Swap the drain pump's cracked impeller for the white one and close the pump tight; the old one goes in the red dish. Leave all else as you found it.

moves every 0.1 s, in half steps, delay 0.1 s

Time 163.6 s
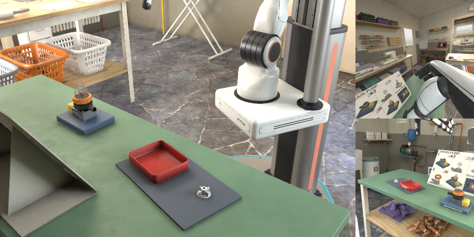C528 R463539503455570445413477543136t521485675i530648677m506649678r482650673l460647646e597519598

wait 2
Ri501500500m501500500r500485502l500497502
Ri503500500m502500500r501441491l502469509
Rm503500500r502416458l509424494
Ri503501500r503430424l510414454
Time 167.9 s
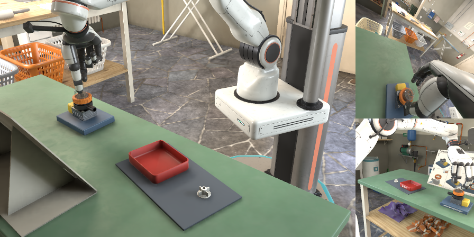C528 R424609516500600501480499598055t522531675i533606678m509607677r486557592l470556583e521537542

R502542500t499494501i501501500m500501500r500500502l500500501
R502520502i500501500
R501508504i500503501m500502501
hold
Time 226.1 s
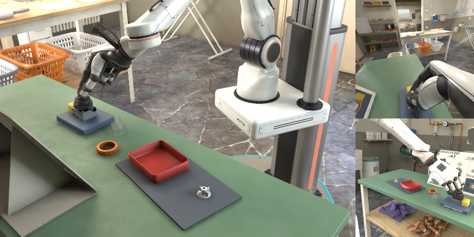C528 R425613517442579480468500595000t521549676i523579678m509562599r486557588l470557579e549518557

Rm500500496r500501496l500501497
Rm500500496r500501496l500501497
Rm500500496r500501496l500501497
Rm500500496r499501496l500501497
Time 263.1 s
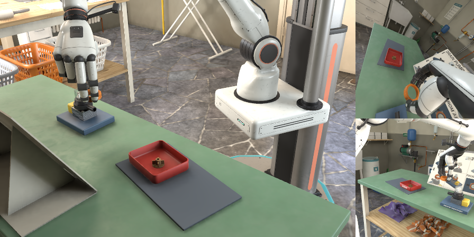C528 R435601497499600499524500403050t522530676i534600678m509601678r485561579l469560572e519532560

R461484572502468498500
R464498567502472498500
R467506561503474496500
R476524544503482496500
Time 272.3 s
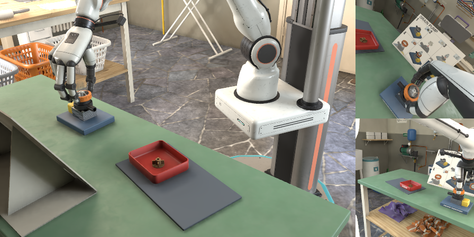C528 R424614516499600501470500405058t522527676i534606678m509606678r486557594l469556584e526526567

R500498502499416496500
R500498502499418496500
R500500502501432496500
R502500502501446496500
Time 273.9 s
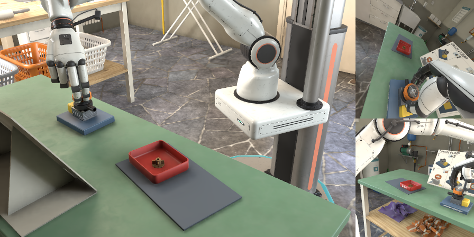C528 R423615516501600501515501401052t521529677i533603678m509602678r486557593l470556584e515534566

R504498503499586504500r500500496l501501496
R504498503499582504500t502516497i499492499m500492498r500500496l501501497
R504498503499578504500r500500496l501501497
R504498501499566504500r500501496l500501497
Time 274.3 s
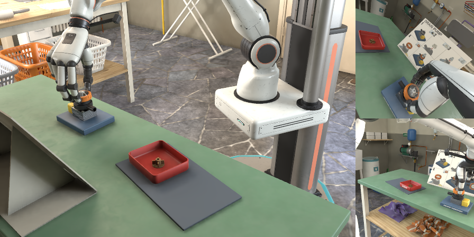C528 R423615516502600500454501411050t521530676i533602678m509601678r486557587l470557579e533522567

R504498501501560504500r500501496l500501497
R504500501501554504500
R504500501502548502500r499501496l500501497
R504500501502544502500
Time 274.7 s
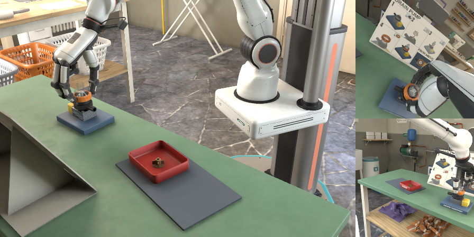C528 R423615516501600499423500437050t521530676i533602678m509601678r486558584l470558576e541519567

R502500500502544502500
R502500498502542500500i499491498r500502498l500501498
R502500498502542500500
R504500501502542500500
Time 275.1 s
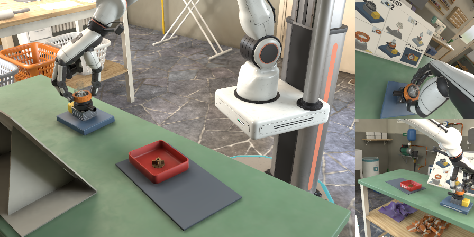C528 R424615516501600499406500465050t521530676i533602678m509601678r486559580l469559573e545517566

R504500501504544501500
R502500500504548501500
R502500500502556500500
R502500500502564500500
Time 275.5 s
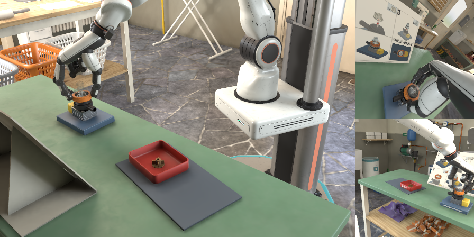C528 R424615516500600499400500504050t521530676i533602678m509601678r486560579l469560572e545518562

R502500500504572501500
R500500500504580501500
R500500500502586498500
R500500500502586498500
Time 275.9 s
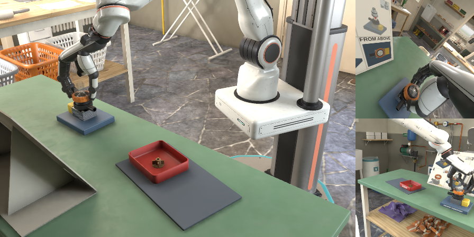C528 R424615516499600499418500557050t521530676i533602678m509601678r486560579l469560572e537523553

R500500500502586498500t503516497r499501500
R500500500502576498500
R500500500502560498500
R500500500502538498500
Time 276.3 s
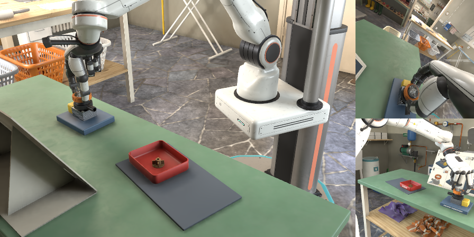C528 R424615516499600499460500592050t521530676i533602678m509601678r485561579l469560572e527531545

hold
R500500502500502498500
hold
Rt504516497i499493499
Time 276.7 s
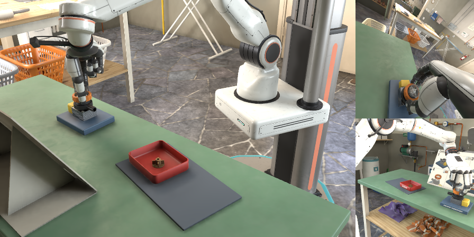C528 R424615516500600500476500597050t521530676i533602678m509601678r485561580l469560572e522536542

Rt502507499i500496499m500496499
Rt499500500i500501500m500500501
R500500502500494500500t500499500m500501500
R500500502500488500500t500499500i500502500m500502500
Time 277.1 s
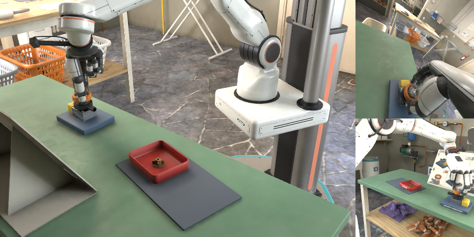C528 R424615516500600500475500597052t521529676i534603678m509602678r485561580l469560572e523536542

R502500502500468500500t500498500i500502500m500502499
R502498502500438500500i500502500m500502500
R504496503500418500500
R504496503500414502500
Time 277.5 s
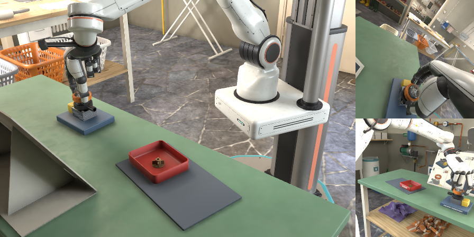C528 R423616516501600500451500587056t521527676i533605678m509604678r485561580l469560572e528530546

R502496502498414502500m500502500r501498503l500498503
R502496502498414502500r501496505l499499505
R504496503498418502500r501497509l500498506
R504496503498428502500i500501500r500499506l502496505
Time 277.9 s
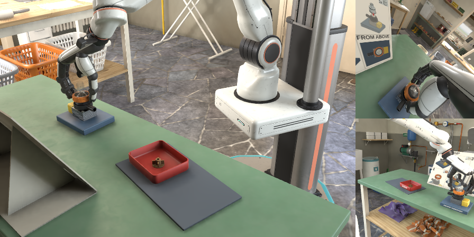C528 R424616516501600501405501532058t521526676i533605678m509606678r486558584l468559576e543519559

R502494502495438503500t501500500r500500504l502497505
R501496504496446501500r500500503l502498504
R499496504498452502500r500500503
R499496504498456502500r500500503l501500503
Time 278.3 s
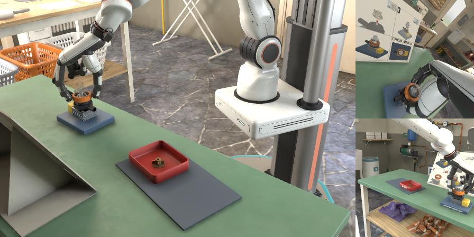C528 R424616516501600501401501486058t521526676i533606678m509606678r486557590l470555582e546517564

R500496502496458501500r499500503l500500502
R500496502496460499500l500501502
R499496504498460500500
R502498502498458500500r500500501
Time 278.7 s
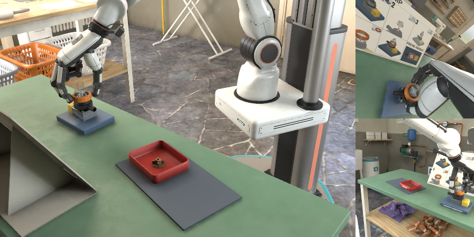C528 R424615516500600501410501456058t522526676i533606678m509606678r486557593l470555585e544518566

R502498502498456500500
R500498502498452500500
R500496500496448499500
R500498502496440499500
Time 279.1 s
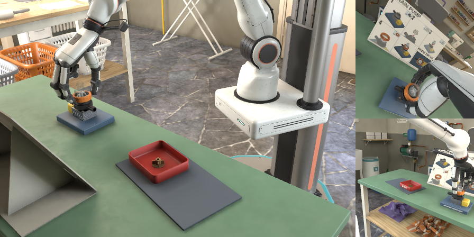C528 R424616516500600501431501428058t522526676i533606678m509606678r486557594l470556585e538520567

R500498502498434500500
R502498502498426498500
R502498502498420498500
R500498502498416498500
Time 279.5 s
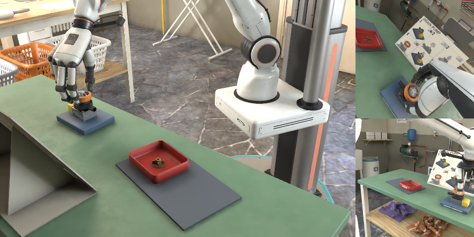C528 R424615516499600501477501403058t522526676i533606678m509606678r486557594l470556585e524527567

R500500500499418496500
R500500500501422496500
R500500500501436496500
R502498500501456494500
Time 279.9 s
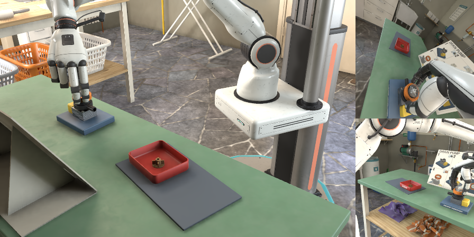C528 R423615516498600500536500407058t522526676i533606678m509606678r486557594l470556585e508541564

R502500500501478496500
R502500500
hold
hold
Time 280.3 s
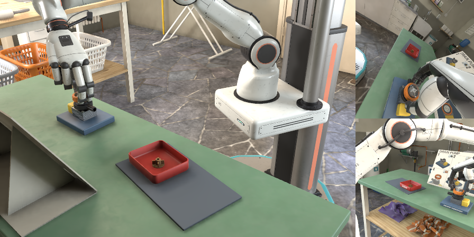C528 R423615516499600500549500413058t522526676i533606678m509606678r486557594l470556585e504545563

Rt500504500i500497500m500496500
R502498500500502498500t500505500i500496500m500495500
R502498500500506500500i500496500m500495500
R502498502500516500500t500499500i500496500m500499500
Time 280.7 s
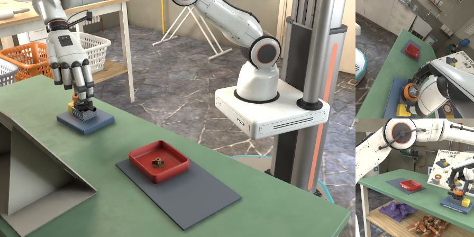C528 R423615516500600500548500412053t522529677i534604678m509603678r486557594l470556585e504545563

R502498502500540500500t500503500i500499500m500498499r500500499l500500499
R502498502500564500500t501510498i500497499m500495498r500500496l500500497
R504496503500576502500t501517497i499494499m500493498l501500496
R504496503499584504500m500493498r500500496l501501496
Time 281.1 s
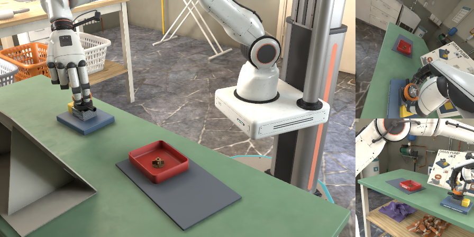C528 R423616516501600501522500402052t521529677i534603678m509602678r486557593l470556584e511538565

R504496501499584504500t502516497i499493499m500491498r500500496l501501496
R502496500499580504500i499492499r500500496
R502496500499576504500i499493499r500501496l501501497
R504496501499566506500r500501496l500501497
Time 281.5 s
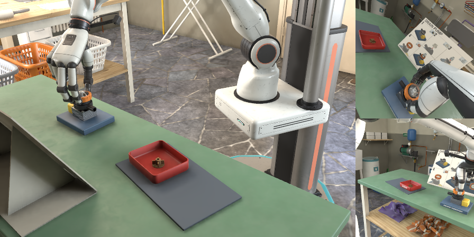C528 R423616516502600500454501411050t521530676i534602678m509601678r486557587l470557578e532523567

R504496501501562504500
R502498500502554502500r500501496l500501497
R502498500502550502500
R504498501502546502500r500501497l500501497
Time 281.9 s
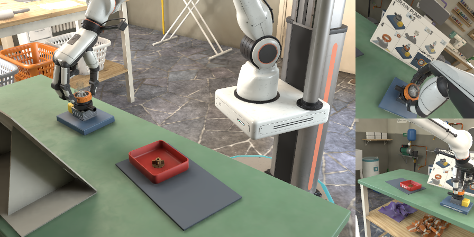C528 R423616516502600499423501436050t521530676i534602678m509601678r486558583l469558575e540519567

R504498501502542502500t502516497r499502498l500501498
R502498500504542503500
R502498500504542501500
R502498500502542500500
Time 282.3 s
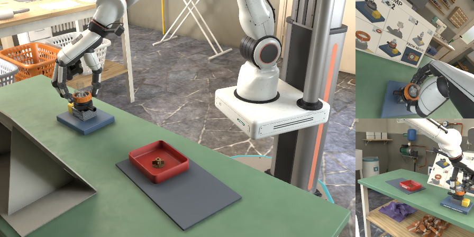C528 R424616516501600499405500469050t521530676i534602678m509601678r486560580l469559572e545517565

R502498500502544500500
R502498500502548500500
R502498500502556500500
R502498500504562501500
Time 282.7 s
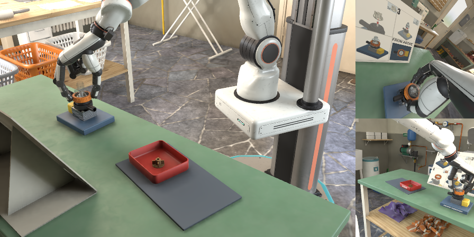C528 R424616516501600499400501499050t521530676i534602678m509601678r486560580l469559572e546518563

R502498500504570501500
R500498500502582500500
R500498500502586498500
R500496500502588498500
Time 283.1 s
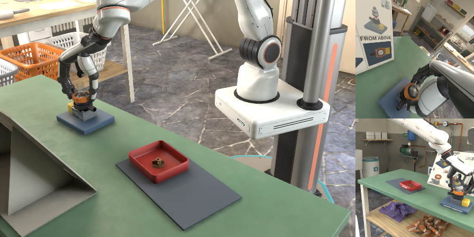C528 R424616516500600498413500550050t521530676i534602678m509601678r486560580l469559572e540521556

R500496500502586498500t503517497r500501499
R500498502502578498500
R500498502502560498500
R500498502502538498500
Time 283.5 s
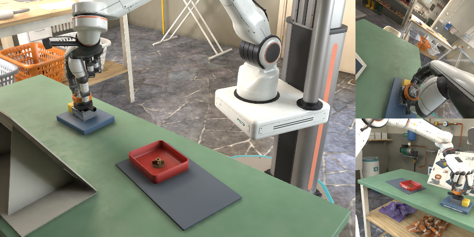C528 R424616516499600499465500594050t522530676i534602678m509601678r486561579l469560572e524534544

hold
R500496502500502498500
hold
Rt503516498m499493498
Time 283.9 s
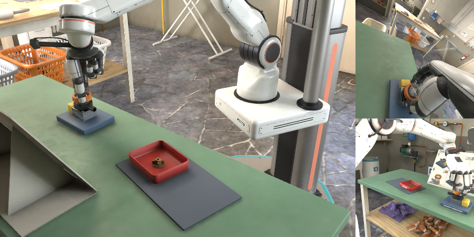C528 R424616516500600500476500597050t522530676i534602678m509601678r486561579l469559572e522536542

Rt501507499i499497499m500496499
Rt500499500i500501500m501500500
R502498502500496500500m501501500
R502498502500488500500t500499500i500502500m500502500
R500496502500466500500t500499500i500502500m500502500
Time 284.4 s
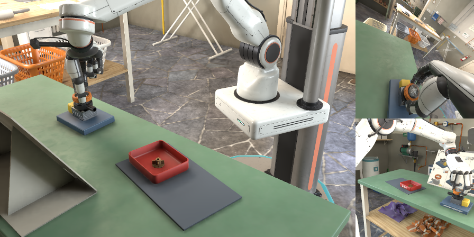C528 R424616516500600500471500596054t522528677i534603678m509603678r486561579l469559572e523535543

R502498502500438500500t500498500i500503500m500503500
R504498503500420500500i500502500
R504498503500414502500t500499500
R504496503498412502500r500497504l500499502
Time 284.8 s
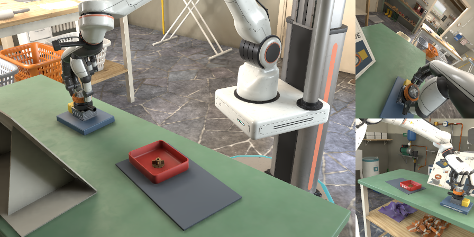C528 R423616516501600501426500567058t522526677i534606678m509606678r486561579l469559572e535524551

R504496503498414502500r500496504
R504496503498420502500t500501500r500498508l501497507
R502498502498426502500l501499504
R502498502496440501500r500500505l501498508
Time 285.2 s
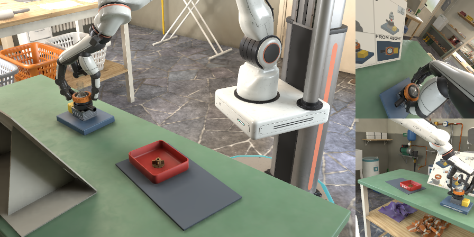C528 R424616516501600502401501511058t522527677i534606678m509606678r486557587l469557578e544518561

R502498502496448501500r500500503l501499506
R501496504496454501500r500500503l501498504
R501498504498458502500r500500503l501500502
R501498504498458502500r500500503
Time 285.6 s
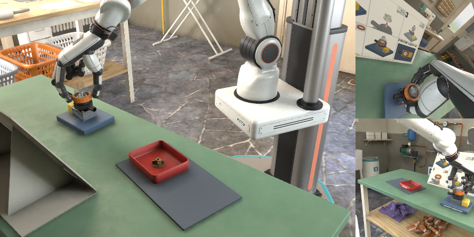C528 R424616516500600501403501474058t522527677i534606678m509606678r486557591l470555583e545517565

R502498502498458500500r500500503l500500501
R500498502496458499500
R500498502496458499500
R502498502498458500500
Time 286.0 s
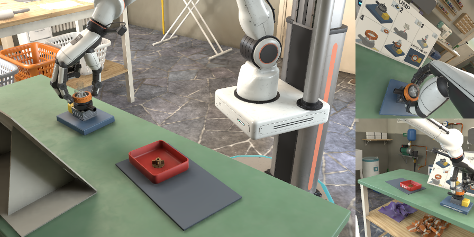C528 R424616516500600501414500448058t522527677i534606678m509606678r486557594l469555584e544518566

R502498500498454500500
R502498500496448499500
R500500502496442497500
R500498502498434498500
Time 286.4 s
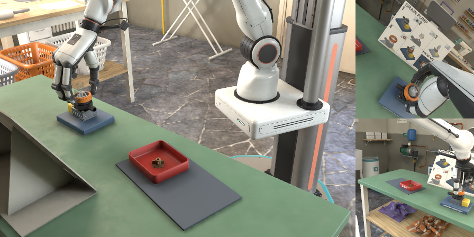C528 R424616516499600501444500417058t522527677i534606678m509606678r486557594l469555584e535521567

R500500500498424498500
R502500500498418498500
R502500502499416496500
R500500502499418496500
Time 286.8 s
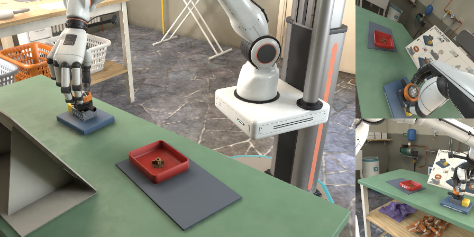C528 R424615516498600501501501400058t522527677i534606678m509606678r486557594l469555584e519531566

R500500502499422496500
R502500500501438496500
R502500500501456496500
R502500498501480496500
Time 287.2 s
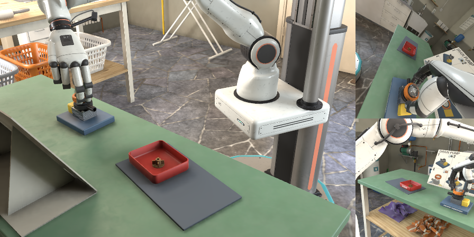C528 R423615516498600499547500412058t522527677i534606678m509606678r486557594l469555584e506544563

R502500498501494496500
R504500501
hold
Rt500504500i500496500m500495500
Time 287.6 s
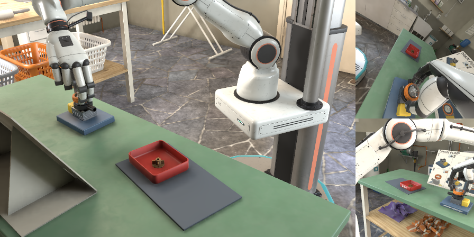C528 R423616516500600500549500413058t522527677i534606678m509606678r486557594l469555584e504546563

Rt500505500i500495500m500494500
R502498500500504500500i500495500m500494500
R502498500500508500500t500502500i500499500m500498499
R502498502500520500500t500508498i499497499m499496498r500500498l501501498
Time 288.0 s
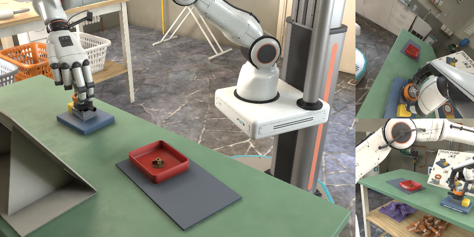C528 R424616516500600500547500412052t522529677i534603678m509602679r486557594l469555584e505545563

R500500502500546500500t501515497i499495499m499494497r500500496l501501496
R502498502500568500500t501517497i499493499m499492498r500500496
R502496502500578502500i499492499m500492498r500500496l501501496
R502498500499582504500r500500496l501501497
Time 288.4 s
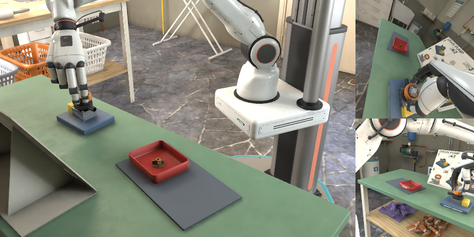C528 R423616516502600501503501400050t522531676i533602678m509601678r486557589l470556580e516533566

R504498501499582504500r500500496l501501497
R504498503499580504500t501517497r500501496l500501497
R502498502499576504500
R502498500501568504500r500501496l500501497
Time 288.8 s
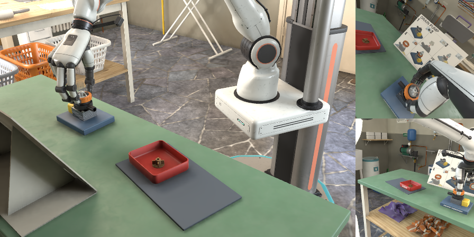C528 R423616516502600500446501416050t522530677i533602678m509601678r486558585l470558576e533522567

R502498500501560504500
R504498501501554504500r499501497l500501497
R504498501502548502500
R502498500502544502500r499502498
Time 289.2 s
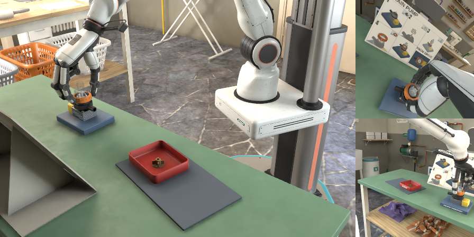C528 R424616516501600499417500445050t521531677i533602678m509601678r486559581l469559573e542518567

R502498500502542502500
R502498500502542502500
R502498500502542500500r500502499
R502498500502542500500
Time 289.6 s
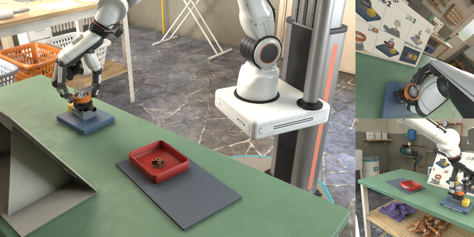C528 R424616516501600499403500474050t521531677i533602678m509601678r486560580l469559573e545517565

R502498500504544501500
R502498500504548501500
R502500500502556500500
R502498502502564500500
